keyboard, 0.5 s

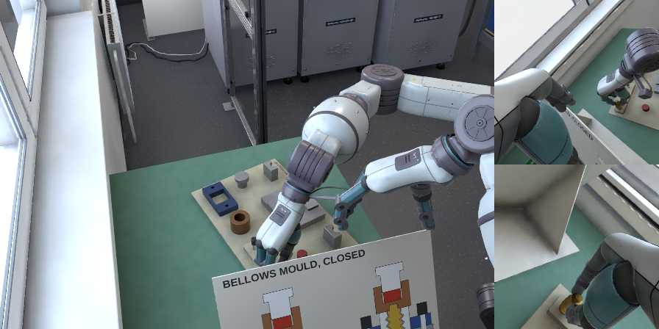R 30 933 723, -5 100 -5, -71 -7 -70, 4, tips 21 40 153, 24 74 154, 9 54 89. L 213 655 605, 0 100 0, 99 0 -14, 119, tips 21 14 152, 30 -130 154, 6 -130 154. Camera 998, -3 65 76, 100 4 0

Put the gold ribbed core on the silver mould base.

R> d2 r36 w11 e2 x4 middle 0 0 -5
